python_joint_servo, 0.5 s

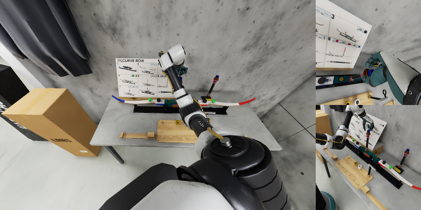R joints 42 31 84 -4 -105 46, 515 -525 346, -1 0 -100, 43 -90 -1, 31, tips 15 24 124, 24 70 125, 6 70 125, -10 40 66, -21 39 59. Torso joints 442. Base. Head -34 47. Camera 61 -49 756, 56 -38 -73, -57 -82 0
arm.servo_j([0.733, 0.546, 1.473, -0.069, -1.824, 0.799])
arm.gripper.move(0.031)
arm.move_thumb(0.015, 0.024, 0.124)
arm.move_index(0.024, 0.070, 0.125)
arm.move_middle(0.006, 0.070, 0.125)
arm.move_ring(-0.010, 0.040, 0.066)
arm.move_little(-0.021, 0.039, 0.059)
torso.move(0.442)
base.move(0.000, 0.000, 0.000)
head.move(-0.601, 0.820)

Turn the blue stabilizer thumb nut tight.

arm.servo_j([0.625, 0.697, 1.573, 0.117, -1.812, 0.824])
arm.move_index(0.024, 0.069, 0.125)
arm.move_middle(0.007, 0.069, 0.125)
arm.move_ring(-0.010, 0.040, 0.067)
